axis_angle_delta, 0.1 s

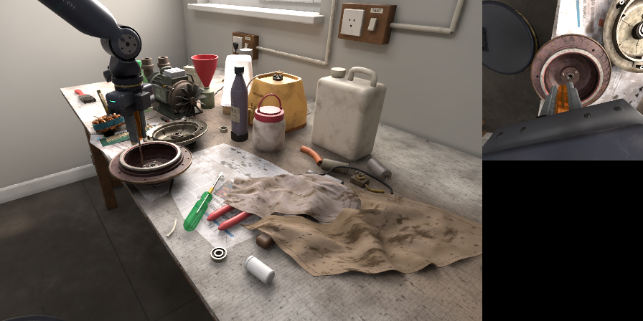R 549 32 129, 0 0 -100, 86 51 0, 19. Base. Camera 348 -702 461, 50 71 -49, 82 -58 0

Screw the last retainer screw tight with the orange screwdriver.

position: 0.0 -0.1 0.0; rotation: 0.00 0.00 1.00 29.5; gripper: 0.0
base: 0.0 0.0 0.0
